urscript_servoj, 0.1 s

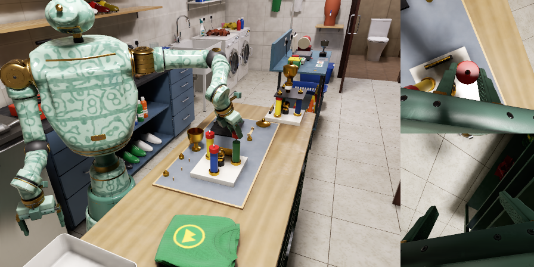R joints 6 2 -3 100 48 -128 49, 374 -235 806, 0 0 -100, 0 100 0, 110. L joints 89 81 -97 107 105 -117 -11, 367 534 1040, -9 43 -90, 98 21 0, 36. Torso joints 413. Base. Camera 1295 78 1581, -84 27 -46, 32 95 -3
servoj([0.1093, 0.0376, -0.0560, 1.7399, 0.8344, -2.2259, 0.8564]) # right
rq_move(0) # right
servoj([1.5590, 1.4177, -1.6994, 1.8747, 1.8300, -2.0469, -0.1924]) # left
rq_move(171) # left
set_torso([0.413])
set_base([0.000, 0.000, 0.0000])

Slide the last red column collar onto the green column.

servoj([0.1094, 0.0365, -0.0565, 1.7412, 0.8339, -2.2283, 0.8579]) # right
servoj([1.5542, 1.4227, -1.7012, 1.8768, 1.8209, -2.0376, -0.1967]) # left
rq_move(197) # left
set_base([0.000, 0.000, 0.0001])
